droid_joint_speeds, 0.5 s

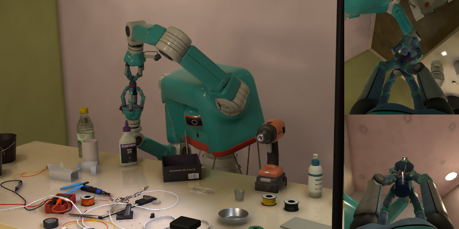R joints 13 -8 -21 121 158 -55 42, 338 -97 881, 2 17 98, 57 80 -15, 22, tips 0 -17 123, 18 0 124, 0 19 123, -17 0 123. L joints 141 41 -75 99 -47 68 -162, 338 -81 928, -7 -43 -90, -30 87 -39, 10, tips 0 5 121, 10 0 122, 0 -19 124, -8 0 121. Torso joints 142. Camera 1139 1988 1238, -41 -89 -21, -90 43 -4

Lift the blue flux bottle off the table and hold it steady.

[-0.05, 0.10, 0.09, 0.17, -0.21, 0.16, 0.26, 0.95, 0.000, 0.004, -0.002, -0.004, -0.002, -0.002, 0.000, -0.007, -0.005, 0.006, -0.002, -0.004, 0.00, 0.00, 0.00, 0.00, 0.00, 0.00, 0.00, 1.00, 0.000, 0.031, 0.021, 0.064, 0.020, 0.050, 0.000, -0.088, 0.084, -0.059, 0.018, 0.044, 0.000]
